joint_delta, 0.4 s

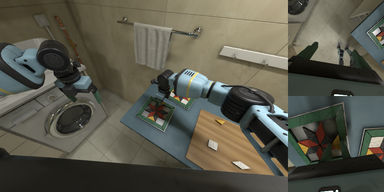R joints 100 13 -95 64 82 -78 -10, 586 -84 829, 1 0 -100, 88 -47 1, 27. L joints 109 60 -78 118 92 -98 57, 432 286 1011, 0 0 -100, 0 -100 0, 110. Torso joints 443. Base. Camera 171 5 1353, 66 4 -75, 7 -100 0

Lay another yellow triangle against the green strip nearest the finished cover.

R486497499489493512495495 B500500500
